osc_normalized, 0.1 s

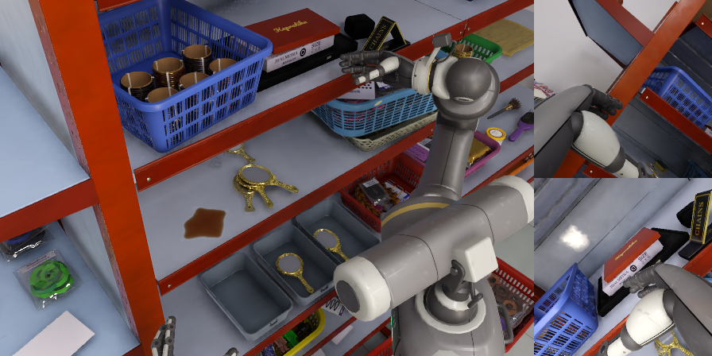R 272 -356 1493, 95 27 -15, 25 -96 -14, 81, tips 13 -10 103, 18 89 104, 3 90 105, -11 90 102, -24 88 86. L 455 116 1311, -19 -98 -1, -94 19 -27, 81, tips 13 10 103, 18 -89 104, 3 -89 105, -11 -90 102, -24 -88 86. Camera 319 477 1976, 9 -73 -68, -99 -14 2

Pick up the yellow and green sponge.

[-0.026, -0.020, -0.067, -0.004, 0.039, 0.009, -1.00, 0.000, 0.000, 0.000, 0.000, 0.000, 0.000, 0.000, 0.000, 0.000, 0.000, 0.000, 0.000, 0.000, 0.000, 0.000, 0.000, 0.000, 0.000, 0.000, 0.000, 0.000, -1.00, 0.000, 0.000, 0.000, 0.000, 0.000, 0.000, 0.000, 0.000, 0.000, 0.000, 0.000, 0.000, 0.000, 0.000, 0.000]
